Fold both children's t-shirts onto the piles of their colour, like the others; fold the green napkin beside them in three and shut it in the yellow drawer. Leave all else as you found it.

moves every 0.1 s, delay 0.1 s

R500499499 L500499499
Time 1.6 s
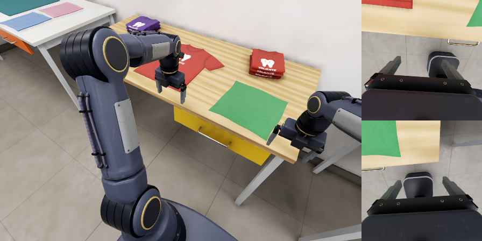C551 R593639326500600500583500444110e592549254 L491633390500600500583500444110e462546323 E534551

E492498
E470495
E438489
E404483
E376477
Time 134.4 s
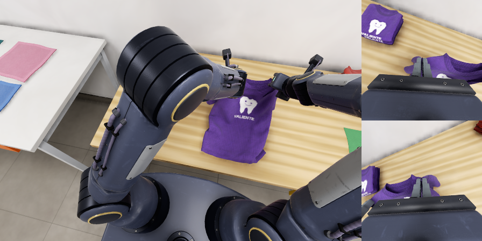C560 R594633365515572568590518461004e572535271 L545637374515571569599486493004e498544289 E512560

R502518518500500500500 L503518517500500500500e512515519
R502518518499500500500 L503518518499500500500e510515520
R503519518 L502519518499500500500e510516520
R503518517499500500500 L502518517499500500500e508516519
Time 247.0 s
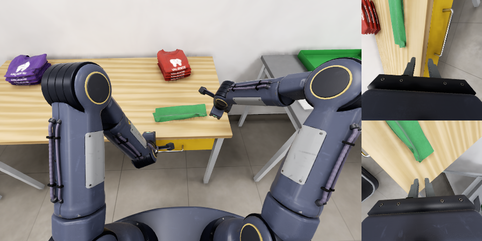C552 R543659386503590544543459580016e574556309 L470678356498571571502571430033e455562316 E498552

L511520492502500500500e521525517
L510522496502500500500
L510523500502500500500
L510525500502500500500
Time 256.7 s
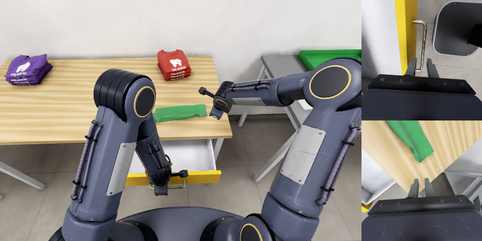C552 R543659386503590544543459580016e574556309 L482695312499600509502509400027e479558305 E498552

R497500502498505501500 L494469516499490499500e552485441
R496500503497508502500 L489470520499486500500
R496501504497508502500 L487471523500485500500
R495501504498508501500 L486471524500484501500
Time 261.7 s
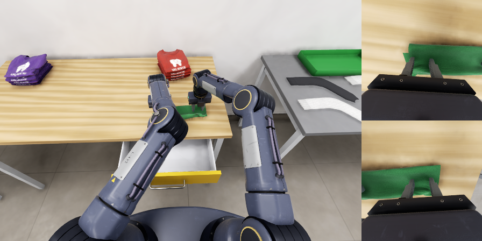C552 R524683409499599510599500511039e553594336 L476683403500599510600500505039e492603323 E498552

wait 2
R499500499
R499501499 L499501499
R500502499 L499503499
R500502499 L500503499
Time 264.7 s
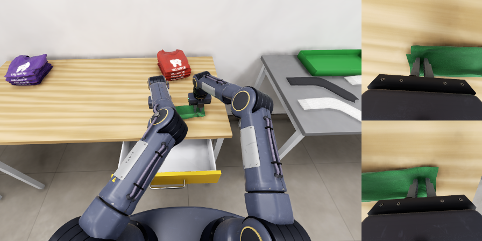C552 R525685410499599511599500511020e553596336 L476685404499599511600500505010e492605323 E498552

R499503498500500500490 L500502498500500500495
R498503498500500500494
R498503498500500500495 L500503499
hold
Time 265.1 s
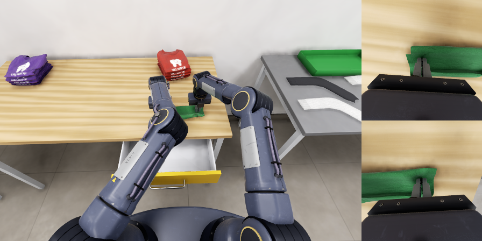C552 R525685410499599511599500511000e552596336 L476685404499599511600501505002e492605323 E498552

hold
hold
L500502498
hold
L500503499
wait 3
L500502498
hold
L500503499
hold
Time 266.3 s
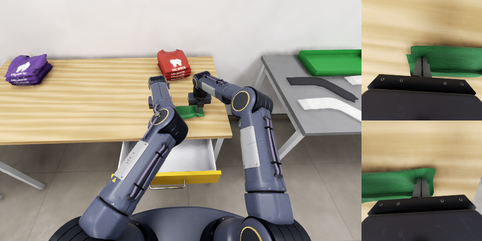C552 R525685410499599511599500511000e552596336 L476685404499599511600501505002e492605323 E498552

hold
hold
hold
hold
hold
hold
L500502498
hold
L500503499
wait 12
L500502499
hold
hold
L500503498
hold
hold
hold
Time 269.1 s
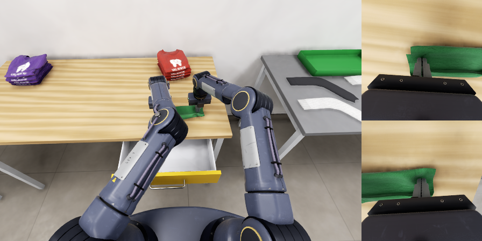C552 R525685410499599511599500511000e552596336 L476685403499599511600501505002e492605323 E498552

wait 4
R499499497500500501540 L501499499
R499496497500500501540 L502495499
R498493498500500500540 L502490499
R498491499500500500538 L502487498
R497493499 L502489498
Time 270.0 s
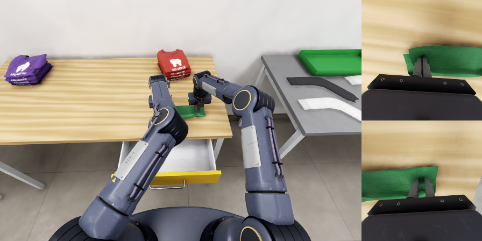C552 R524684409499599511599500511029e553594335 L477683403499599511600501505002e492603322 E498552

L502492499
R498499499 L501495500
L500497499
hold
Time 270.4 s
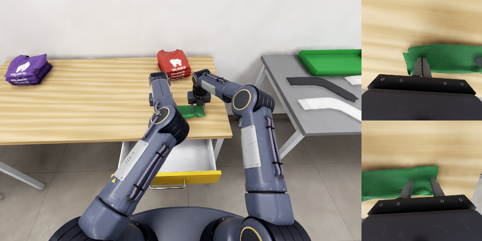C552 R523683409498599511599501511046e552594336 L478680403499599511600501505002e493602322 E498552

hold
hold
L497503499
L495507499500500499500
L494509499
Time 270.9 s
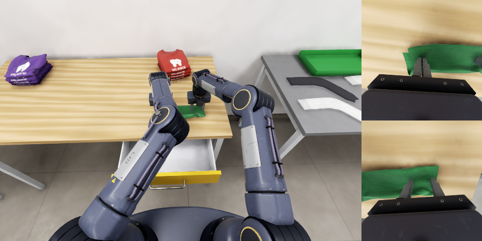C552 R523683409498599511599501511046e552594336 L477682403499599511600500505002e492602322 E498552

L495508499
hold
L499501499
hold
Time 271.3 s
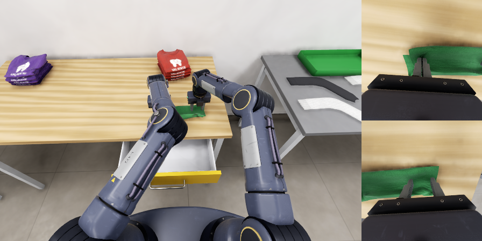C552 R523683409498599511599501511046e552594336 L476684403500599511600500505002e492603323 E498552

hold
L499500499500500500531
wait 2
L500499498
hold
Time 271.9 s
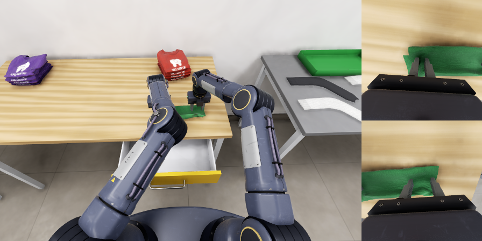C552 R523683409498599511599501511046e552594336 L475684403500599510600500505029e492603323 E498552

hold
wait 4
R501494497500498499509 L499493498500502500522
R503488496499495499500 L499487497499504500500
R505481495499492500500 L499479496499506500500
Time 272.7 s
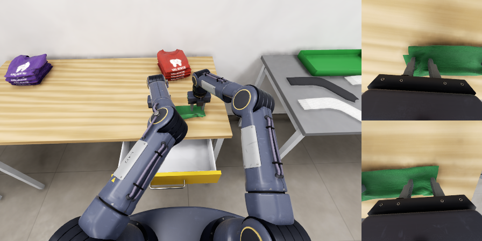C552 R524681409499599510599500513046e553593335 L475682403500599510600500503033e492602322 E498552

R506479495499490500500 L498477496499508500500
R505484495499487499500 L498482496499511500500
R503491496499484499500 L498489496499514501500
R501496497499483499500 L498495496499516501500
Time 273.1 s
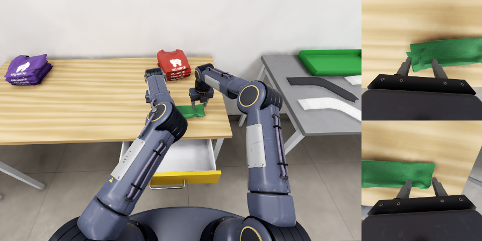C552 R526674407498600509596499530055e556589334 L475675402501600508599500489055e491597322 E498552

R500497498500483499500 L498497497500517500500
R501498497500482499500 L498498497500517500500
R501498497499482500500 L498498497500517500500
R501498497499483500500 L498499497499517501500
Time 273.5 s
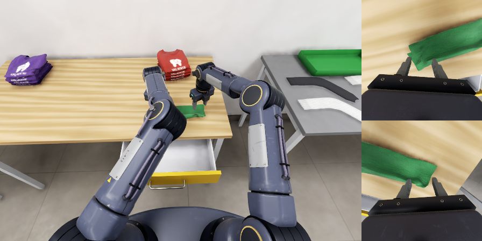C552 R527674407497600507584499554055e558589334 L474674401502600508593500464055e490595322 E498552

R500498497500482499500 L498499497499517501500
R500498497500482499500 L498498497500517500500
R501498498500482499500 L498497497500517500500
R501498498500482500500 L498498497500517501500
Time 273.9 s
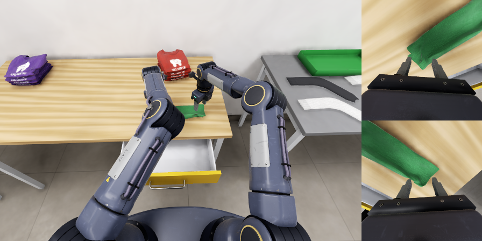C552 R527673406496600505568499574055e559590334 L473673400503600506582501442055e489594322 E498552

R501499497500482500500 L499499497499517501500
R501498497499482499500 L498498497499517500500
R501498497499483499500 L498498497500517500500
R500498497500482499500 L497498497500517500500
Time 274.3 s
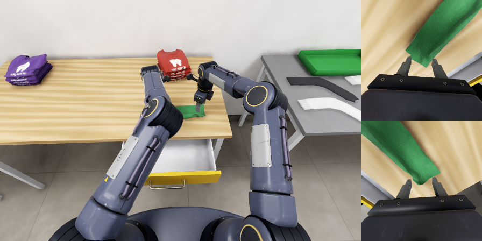C552 R527673405496600503546499589055e559591334 L473673399504600504564501424055e488593323 E498552

R501499497500482499500 L498498497500517501500
R500498497500483500500 L498498497499516501500
R501498497500483500500 L498498497499516500500
R501498497500482499500 L498498497500517500500
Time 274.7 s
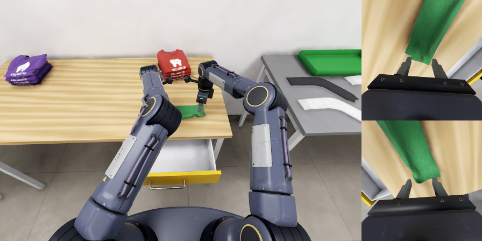C552 R528672405495600502521499598055e561591334 L472672398504600502543500410055e486592323 E498552

R501498497499482499500 L498498497500517501500
R501498497499484499500e501508502 L498499497500515501500
R501498498500487500500 L498499497499513500500
R501499498500490500500 L499499497499510500500
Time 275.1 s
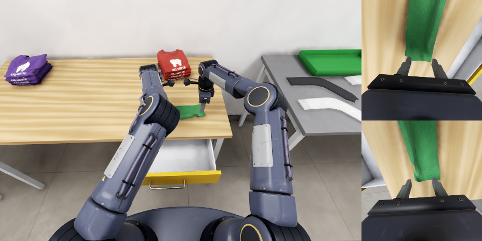C552 R528672404496600500494500600055e562592334 L471672397504600501519500402055e485591323 E498552

R500499498500493500500 L499498498500507500500
R499499499500496500500
hold
hold
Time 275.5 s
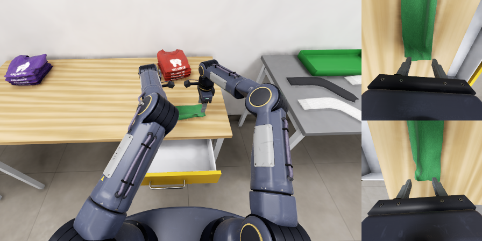C552 R528672404496600500487500599055e562593334 L471672397504600500513500401055e485591323 E498552

hold
R499502498501500499500 L502502498501500501500
R498505498502500499500 L504505498
R497508498503500498500 L506509497502500502500
R497511497503500498500 L507512496503500502500
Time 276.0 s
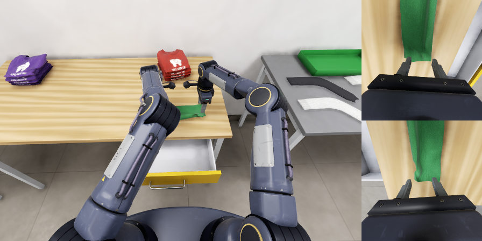C552 R528673404497600501487498599055e562592334 L472673397503600501513501401055e487591322 E498552

R496513497502500498500 L508514496503500502500
R497514498502501499500 L507514496502500502500
R497513499 L503513498
R499512499 L501512499
